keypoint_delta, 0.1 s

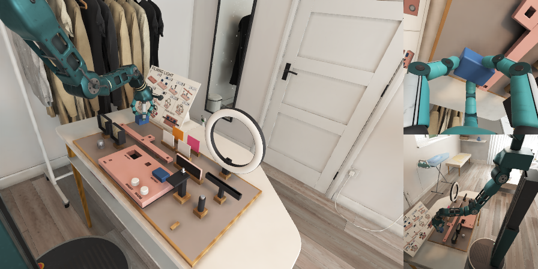R -250 500 985, -4 100 1, -67 -1 -74, 42, tips 0 -29 152, 25 15 152, -26 15 152. Base. Camera 595, 6 51 86, 99 -11 0

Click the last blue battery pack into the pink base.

R517489451496500483498500527t500515494i481488491m518489492 B500500500
